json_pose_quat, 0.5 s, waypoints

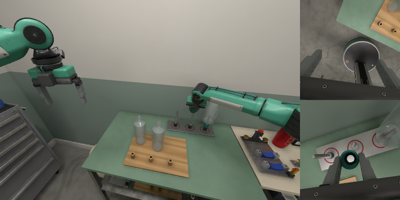R 763 -341 224, 41 -16 -90, -39 -92 -1, 35. L 514 274 479, 0 0 -100, 0 -100 0, 110. Base. Camera 145 -5 707, 84 -5 -54, -6 -100 0
{"right": {"position": [0.763, -0.341, 0.224], "rotation": [0.039, 0.954, -0.194, 0.225], "gripper": 0.035}, "left": {"position": [0.514, 0.274, 0.479], "rotation": [0.000, -1.000, 0.000, 0.001], "gripper": 0.110}, "base": [0.000, 0.000, 0.000]}

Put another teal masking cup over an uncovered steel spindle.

{"right": {"position": [0.791, -0.365, 0.204], "rotation": [0.041, 0.953, -0.201, 0.224], "gripper": 0.029}}
